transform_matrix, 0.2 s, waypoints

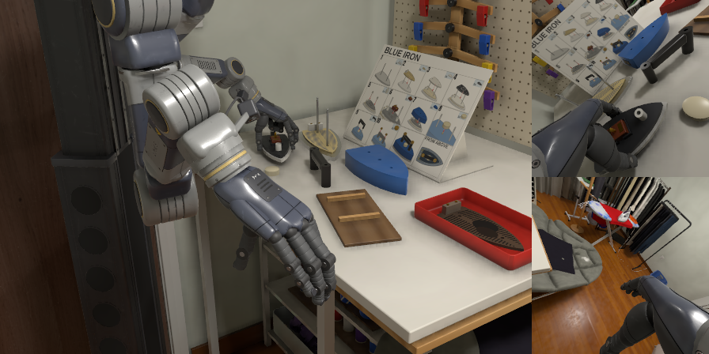R 301 -420 1040, 0 0 -100, 94 -34 0, 96, tips 15 -12 123, 21 106 124, 4 106 125, -13 107 122, -28 104 102. L 153 508 847, 1 0 -100, -97 -25 -1, 75, tips 16 -5 125, 23 -94 127, 6 -95 125, -10 -41 59, -21 -40 54. Base. Camera 394 -1030 1441, -16 90 -41, 99 16 -4
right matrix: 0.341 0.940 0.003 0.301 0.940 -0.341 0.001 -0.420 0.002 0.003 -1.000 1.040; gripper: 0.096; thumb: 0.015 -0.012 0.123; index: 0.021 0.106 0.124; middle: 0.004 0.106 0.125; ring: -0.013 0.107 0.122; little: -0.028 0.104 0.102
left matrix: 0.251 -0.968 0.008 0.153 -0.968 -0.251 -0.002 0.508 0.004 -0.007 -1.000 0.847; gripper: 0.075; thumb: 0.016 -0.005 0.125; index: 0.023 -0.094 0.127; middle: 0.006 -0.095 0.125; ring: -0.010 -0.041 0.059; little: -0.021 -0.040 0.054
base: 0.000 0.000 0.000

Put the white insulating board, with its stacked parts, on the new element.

right matrix: 0.341 0.940 0.003 0.301 0.940 -0.341 0.000 -0.420 0.001 0.003 -1.000 1.040
left matrix: 0.252 -0.968 0.012 0.154 -0.968 -0.252 -0.001 0.509 0.004 -0.012 -1.000 0.863; gripper: 0.061; thumb: 0.017 -0.054 0.113; index: 0.022 -0.075 0.128; middle: 0.006 -0.065 0.120; ring: -0.010 -0.042 0.057; little: -0.021 -0.041 0.052
